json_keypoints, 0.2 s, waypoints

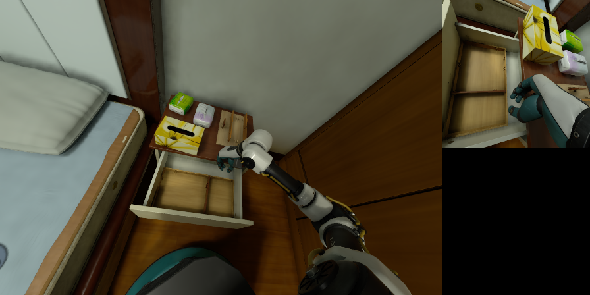R 457 -346 203, -30 -6 -95, 87 38 -30, 14, tips 15 32 124, 23 61 125, 6 61 125, -10 40 66, -22 39 60. Base. Head -33 31. Camera 299 -53 766, 37 -47 -80, -48 -84 26
{"arm": {"points": [493.0, -338.7, 317.6, 442.0, -352.4, 208.5, 471.6, -339.5, 198.3], "thumb": [15.5, 32.2, 124.4], "index": [23.4, 61.0, 125.3], "middle": [6.1, 61.0, 125.3], "ring": [-9.8, 39.9, 66.1], "little": [-21.5, 38.8, 59.5]}, "base": [0.0, 0.0, 0.000], "head": [-0.583, 0.546]}

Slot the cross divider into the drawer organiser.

{"arm": {"points": [509.1, -359.6, 331.1, 451.9, -367.4, 224.5, 483.2, -359.7, 212.7], "thumb": [15.4, 32.3, 124.4], "index": [23.4, 60.8, 125.2], "middle": [6.1, 61.7, 125.3], "ring": [-9.9, 39.9, 66.0], "little": [-21.3, 38.7, 59.6]}}
